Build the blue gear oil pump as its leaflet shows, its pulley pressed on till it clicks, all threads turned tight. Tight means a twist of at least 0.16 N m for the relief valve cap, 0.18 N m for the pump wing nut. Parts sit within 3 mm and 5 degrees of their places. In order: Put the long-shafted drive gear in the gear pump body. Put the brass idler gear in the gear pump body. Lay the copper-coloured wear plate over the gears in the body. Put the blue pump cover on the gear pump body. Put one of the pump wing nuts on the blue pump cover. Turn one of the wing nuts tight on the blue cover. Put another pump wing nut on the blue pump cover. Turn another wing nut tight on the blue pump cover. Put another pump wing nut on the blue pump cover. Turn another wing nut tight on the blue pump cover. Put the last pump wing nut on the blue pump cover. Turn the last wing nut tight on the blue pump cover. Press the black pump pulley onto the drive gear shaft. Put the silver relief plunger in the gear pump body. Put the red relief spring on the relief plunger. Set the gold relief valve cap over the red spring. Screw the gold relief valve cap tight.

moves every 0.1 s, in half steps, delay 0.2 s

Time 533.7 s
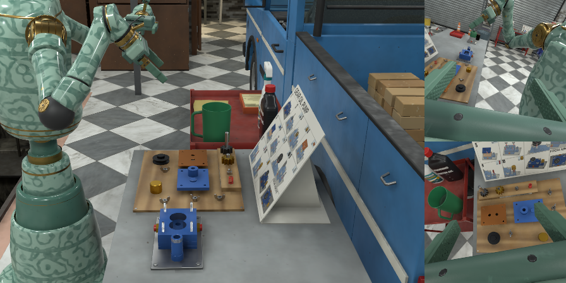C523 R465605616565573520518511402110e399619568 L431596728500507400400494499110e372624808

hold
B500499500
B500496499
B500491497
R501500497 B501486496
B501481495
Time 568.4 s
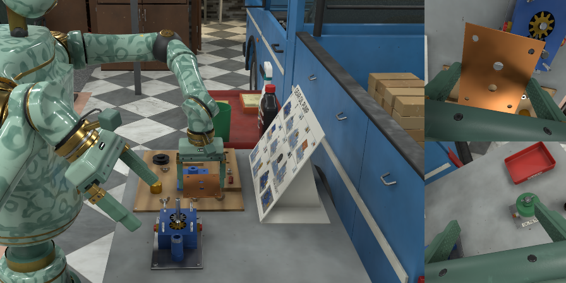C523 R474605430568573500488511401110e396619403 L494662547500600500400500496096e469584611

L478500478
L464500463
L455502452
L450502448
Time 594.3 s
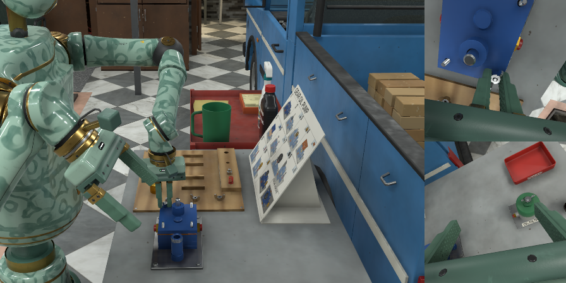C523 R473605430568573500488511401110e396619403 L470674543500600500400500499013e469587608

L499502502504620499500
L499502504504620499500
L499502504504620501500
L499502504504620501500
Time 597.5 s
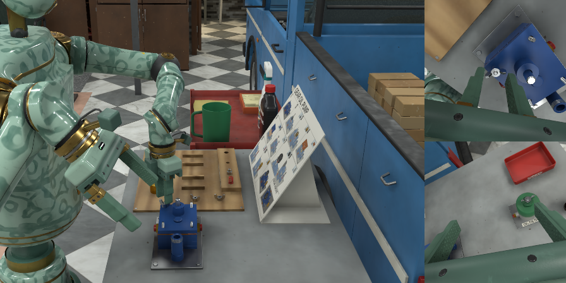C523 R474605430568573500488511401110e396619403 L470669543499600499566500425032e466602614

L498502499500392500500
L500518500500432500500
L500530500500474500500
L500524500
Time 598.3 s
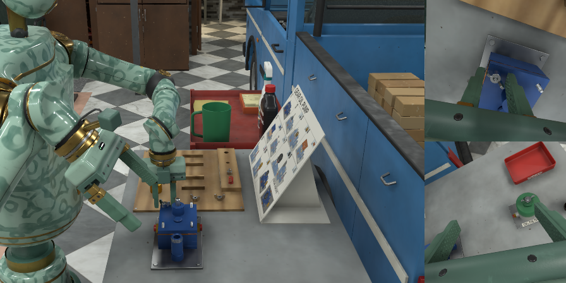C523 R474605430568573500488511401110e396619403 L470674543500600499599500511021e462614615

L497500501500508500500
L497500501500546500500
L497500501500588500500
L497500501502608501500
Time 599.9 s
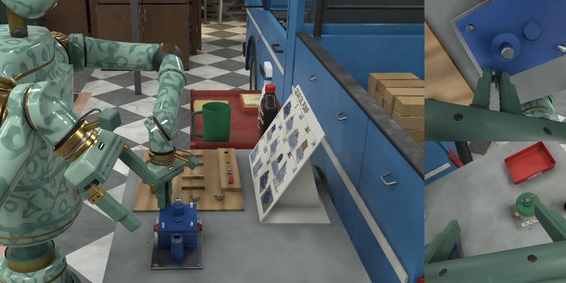C523 R473605430568573500488511401110e396619403 L469674543499600500433500425013e469592610

L501502503503612499500
L501502503504612499500
L501502503504612499500
L501502503503612499500
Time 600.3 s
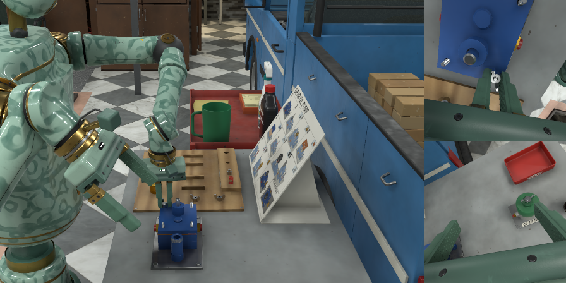C523 R473605430568573500488511401110e396619403 L469674543500600499400500499013e469585607

L501502503503612499500
L501502503503612499500
L501502504504606499500
L501502504503566499500
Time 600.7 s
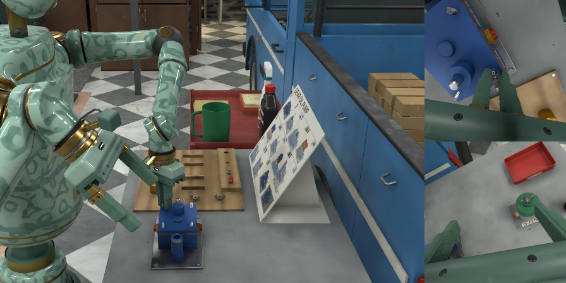C523 R473605430568573500488511401110e396619403 L470674543500600499432501573013e470579604

L501502504502524501500
hold
hold
L499500502500500500500
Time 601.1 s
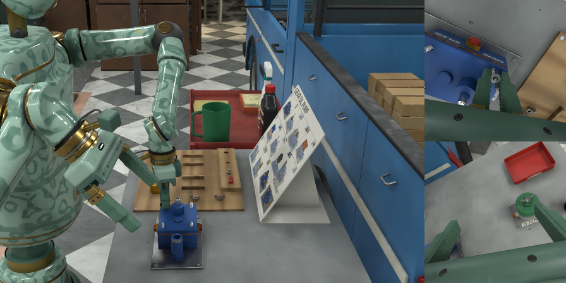C523 R473605430568573500488511401110e396619403 L470674543500600499476501597013e470576602

hold
hold
hold
L499500502500500500500
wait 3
L499500502500498500519
hold
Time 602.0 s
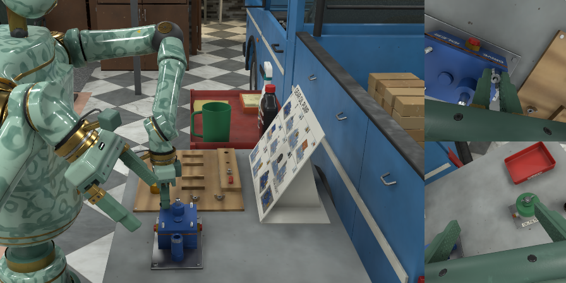C523 R474605430568573500488511401110e396619403 L470674543500600499478501598013e470576602

hold
hold
hold
L500488500500474500500
L501472503500436500500
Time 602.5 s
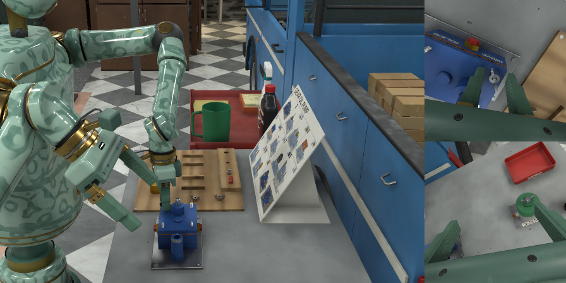C523 R474605430568573500488511401110e396619403 L469674543500600499477501597032e470576602

L501472503500406500500
L499484502498388499500
L498494499498382499500
L498498499498380499500
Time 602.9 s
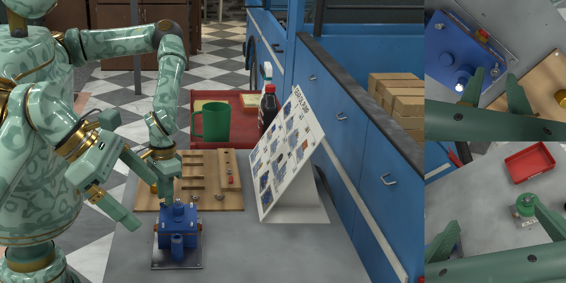C523 R474605430568573500488511401110e396619403 L470670543500600500440500580032e469576604

L498500499498380499500
L498500499498380499500
L500500500498380499500
L500500500498378499500
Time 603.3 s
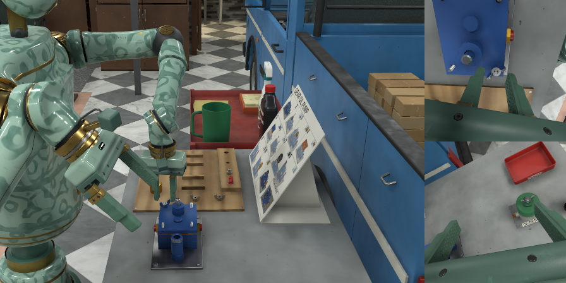C523 R474605430568573500488511401110e396619403 L470669543500600500400500504032e469581607

L498500499498378499500
L498500499498380499500
L498500499500380500500
L498500499500380500500
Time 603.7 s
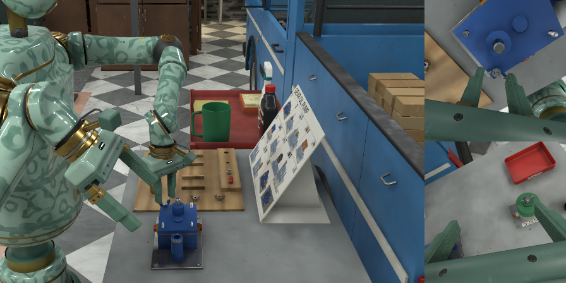C523 R474605430568573500488511401110e396619403 L470669543499600500434500424032e469588610

L500500500499380497500
L500500500499380497500
L498498499498380499500e494530506
L498500499498380499500
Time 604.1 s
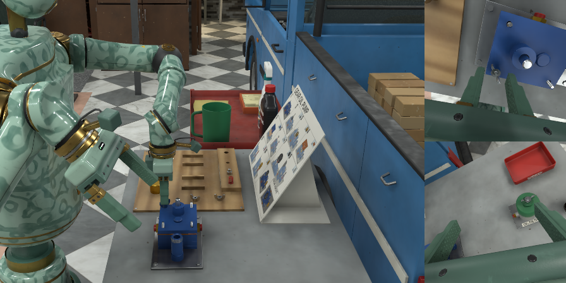C523 R474605430568573500488511401110e396619403 L470669543499600500518500402032e468595613

L498512499498412499500
L498528499500460500500
L500528500500490500500
L500516500500500500468
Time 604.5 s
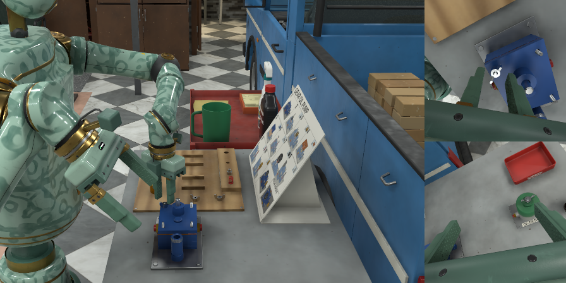C523 R474605430568573500488511401110e396619403 L470670543499600499583500445032e466603614

hold
L500500500
hold
hold
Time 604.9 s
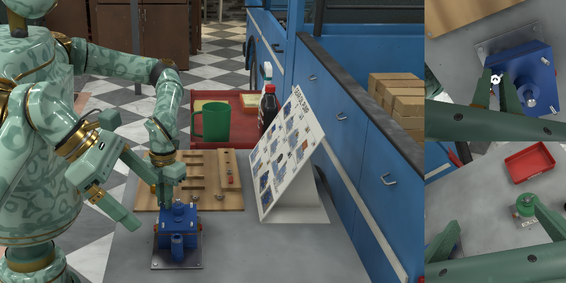C523 R474605430568573500488511401110e396619403 L470674543499600499586500449013e466605614

L498500499500532500500
L500500500502580501500
L499500502502610501500
L499500502502618501500
L499500502503620499500
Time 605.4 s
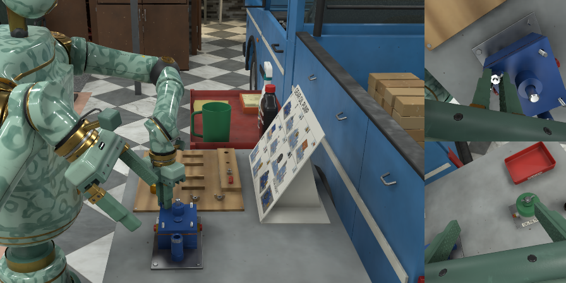C523 R474605430568573500488511401110e396619403 L470674543499600500568500427013e466603613

L499500502503620499500
L499500502502620501500
L499500502504620501500
L501500504504620499500
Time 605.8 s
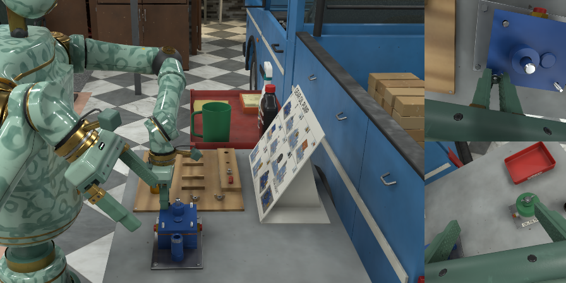C523 R474605430568573500488511401110e396619403 L470674543499600500487500401013e468595611

L501500504503620499500
L501500504503620499500
L501500504504620499500
L501500504504620499500
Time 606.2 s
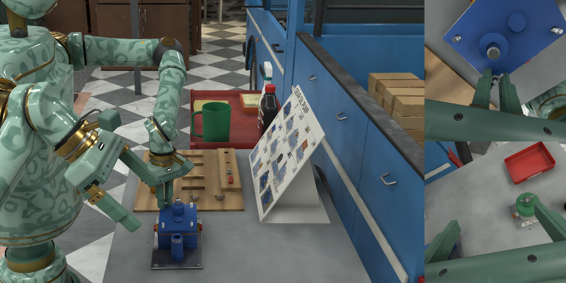C523 R473605430568573500488511401110e396619403 L470674543500600500415499448013e469588608

L503500505504620499500
L503500505503620499500
L503500505503620499500
L503500505504620499500
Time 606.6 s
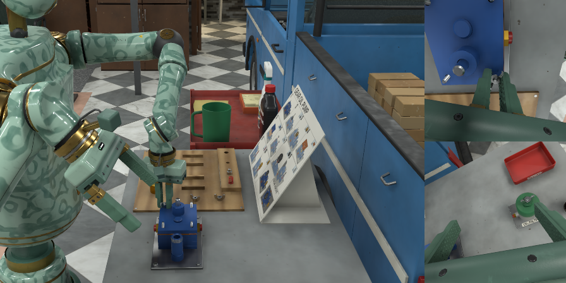C523 R473605430568573500488511401110e396619403 L469674543500600500406500534013e470581604

L503500505504620499500
L503500505504620499500
L503500505503620499519
L503500505503590499500
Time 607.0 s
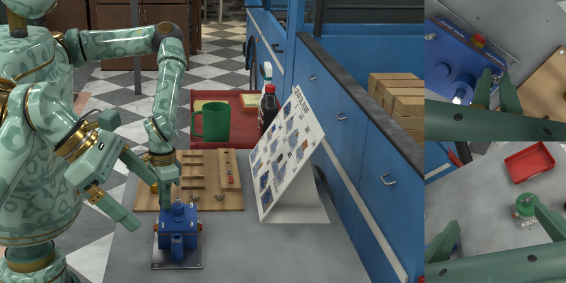C523 R473605430568573500488511401110e396619403 L469674543500600499467501595013e470576601

L501498503503542499500
L500498500
hold
L500490500500476500500
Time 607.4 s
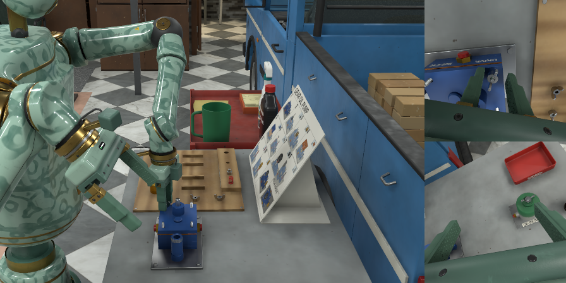C523 R474605430568573500488511401110e396619403 L470674544500600499529501596032e469572599

L500472500498438499500
L500470500498408499500
L498482499498392499500
L498494499498384499500
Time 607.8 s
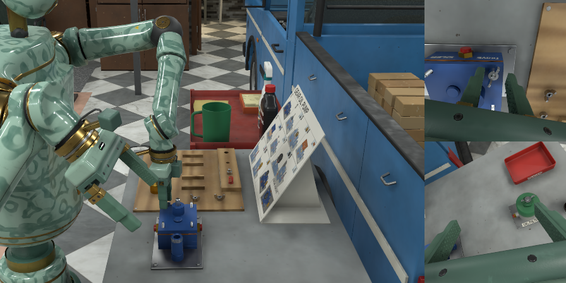C523 R474605430568573500488511401110e396619403 L470672543501600500509500600032e469571600

L498500499498384499500
L500500500498384499500
L499500502498382499500
L498498499498384499500
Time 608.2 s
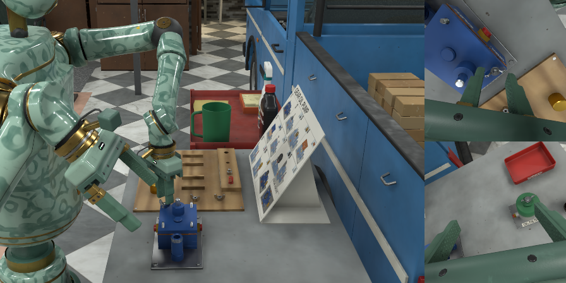C523 R474605430568573500488511401110e396619403 L470669543501600500433500574032e469574603

L498500499498384499500
L500500500499384497500
L498500499499384497500e499522508
L498500499498384499500
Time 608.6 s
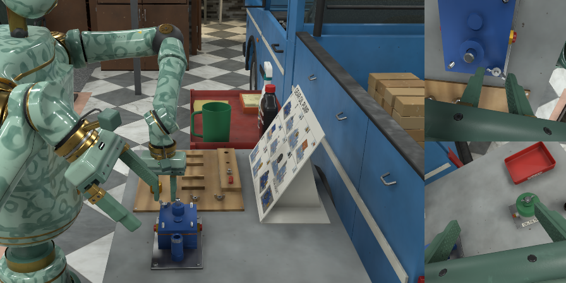C523 R474605430568573500488511401110e396619403 L470669543500600501400500496032e469579606

L500500500498384499500
L498500499498384499500
L498500499499384497500
L497500501499384497500
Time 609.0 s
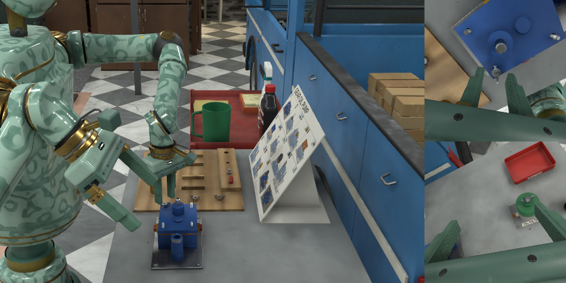C523 R473605430568573500488511401110e396619403 L470669543499600501438500422032e469585609

L498500499498384499500
L498500499498382499500
L500500500498382499500
L498500499498384499500e495530509
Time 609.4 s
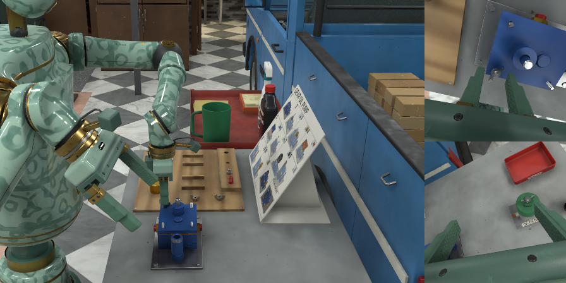C523 R473605430568573500488511401110e396619403 L470669543499600500519500402032e468592612

L498500499498384499500
L498498499498384499500
L500498500498384499500
L498512499500414500500
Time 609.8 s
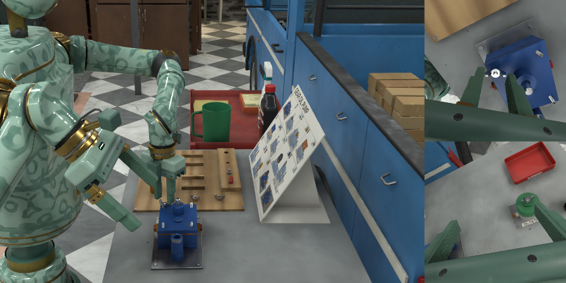C523 R474605430568573500488511401110e396619403 L470669543499600499588500452032e467600614

L498528499500460500500
L498530499
L500518500500500500468
hold
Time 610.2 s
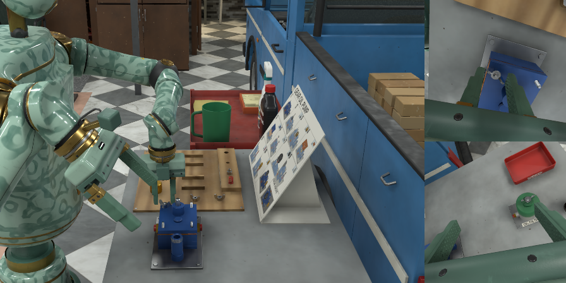C523 R474605430568573500488511401110e396619403 L470672543500600499599500510032e465607614

hold
hold
hold
hold
L498500499500548500500
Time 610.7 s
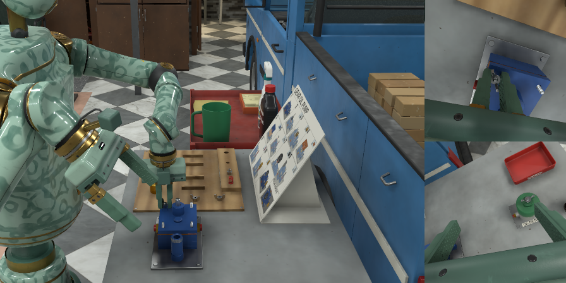C523 R474605430568573500488511401110e396619403 L470674543499600500599501510013e465608614

L500500500500594500500
L499500502502612501500
L499500502502614501500
L499500502503614499500
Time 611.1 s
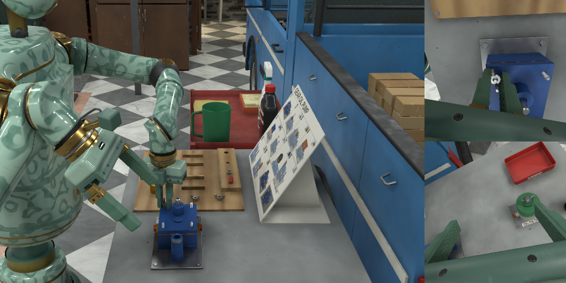C523 R473605430568573500488511401110e396619403 L470674543499600499594500467013e466605614

L499500502503614499500
L499500502503614499500
L499500502504616499500
L501500503504614499500
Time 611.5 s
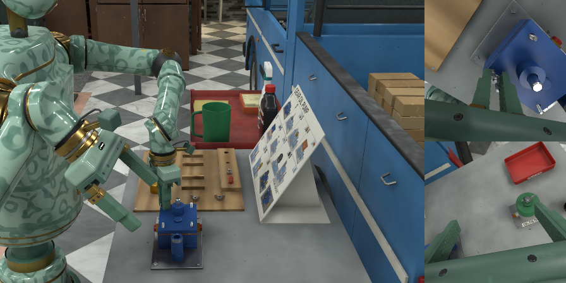C523 R474605430568573500488511401110e396619403 L470674543499600499538499407013e468598612

L501500503503614499500
L501500503503614499500
L501500503504614499500
L501500504504614499500
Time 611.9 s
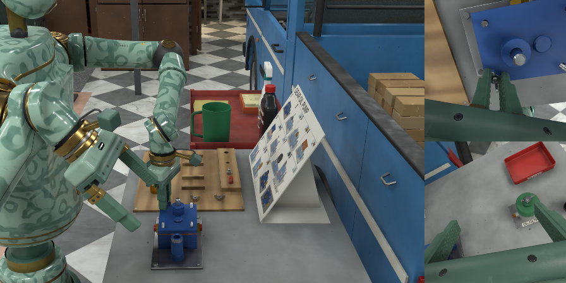C523 R473605430568573500488511401110e396619403 L470674543499600499455499411013e469591609

L501500504503614499500
L503500505503614499500
L503500505504614499500
L503500505504614499500
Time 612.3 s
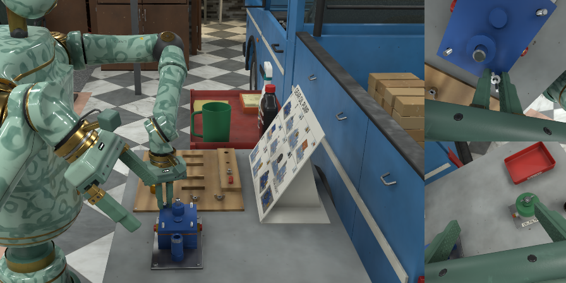C523 R473605430568573500488511401110e396619403 L469674543500600499403499475013e470584606

L503500505503614499500
L503500505503614499500
L503500505503614497500
L503500505503614497500
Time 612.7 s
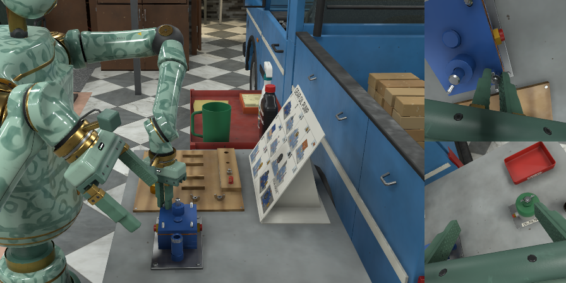C523 R473605430568573500488511401110e396619403 L469674543500600499417500556013e470579603

L503500505504610499500
L503500505504590499500
L503500505503568499500
L503500505503558499500
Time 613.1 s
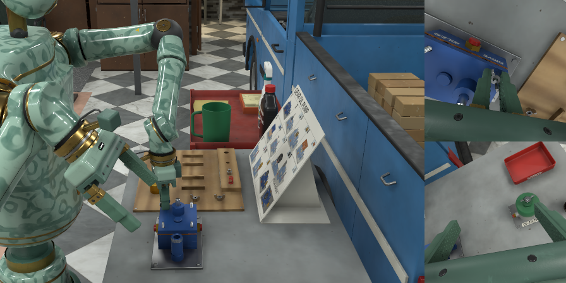C523 R473605430568573500488511401110e396619403 L469675543500600499484501599013e469574600

L503500505503556499500
L503500505503556499500
L503500505503554499500
L503500505503540499500
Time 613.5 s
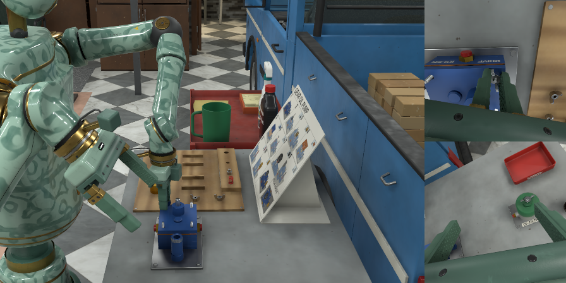C523 R473605430568573500488511401110e396619403 L469675543500600499526502596013e469572598

L503500505503528499500
L499500502500488500500
hold
L500500500500490500500
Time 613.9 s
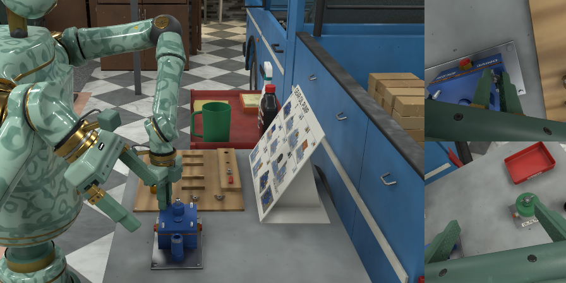C523 R473605430568573500488511401110e396619403 L469675543500600499548501588013e469571597

hold
hold
L501500503500498500515
hold
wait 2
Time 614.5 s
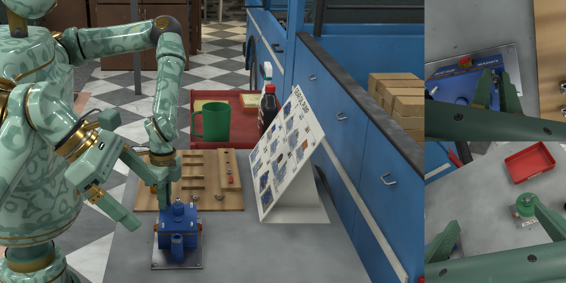C523 R473605430568573500488511401110e396619403 L469675543499600498541502591021e469571597

L498496499
L498490499
L500480500
L500474500
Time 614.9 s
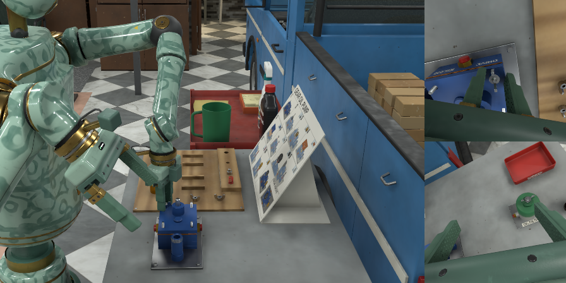C523 R474605430568573500488511401110e396619403 L469674543499600498540502591028e469571597

L500466500500490500500
L501458503498472499500
L505454512499448497500
L512452523497424497500
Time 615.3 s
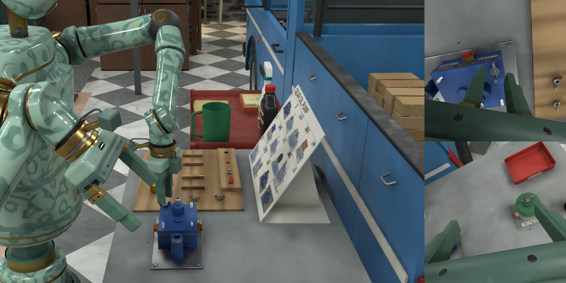C523 R474605430568573500488511401110e396619403 L470668543500600498535502594028e468567599

L520458536496412499503
L528470549496408499500
L532484557496406499500
L535494560496406499500
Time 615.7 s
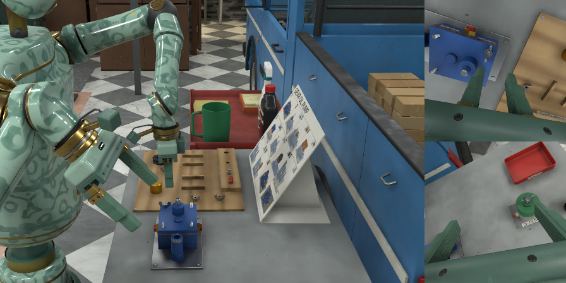C523 R473605430568573500488511401110e396619403 L473659549502600497480503598031e466562607

L535500562496408499500e485504552
L535502562496408501500e484504549
L533506559496408501504
L532516559496408501500
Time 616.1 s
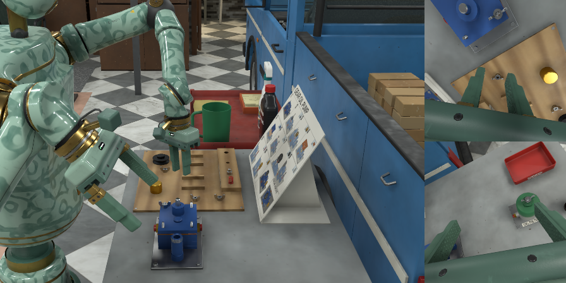C523 R474605430568573500488511401110e396619403 L480658561504600497422505562031e463562619

L528530551496408499500e495544542
L521544538496408499500e497556535
L515552526496406501500
L506552514497408503500
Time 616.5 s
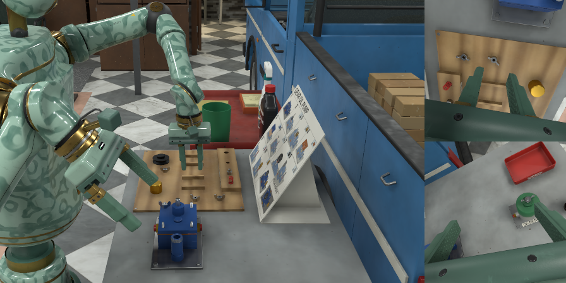C523 R474605430568573500488511401110e396619403 L487662573505600498400505498035e460567629

L503546505497408501500
L499542502497408501500
L497538501497406503500
L498530499497406503500
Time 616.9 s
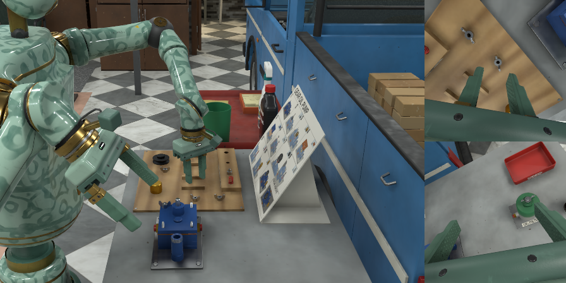C523 R474605430568573500488511401110e396619403 L489673576503600499424502435035e461579631

L498524499499418502500
L498518499499436502500
L498512499500458500500
hold
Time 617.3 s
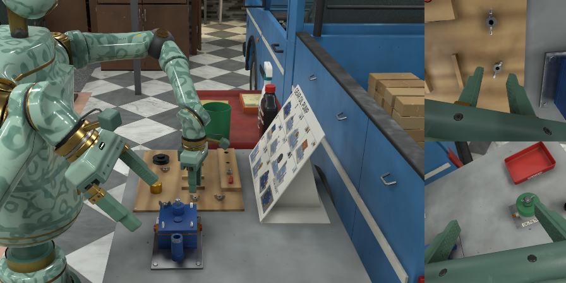C523 R474605430568573500488511401110e396619403 L488680576500600500478500402035e461587632

hold
hold
L501506498500498500496
L499516496500496500495
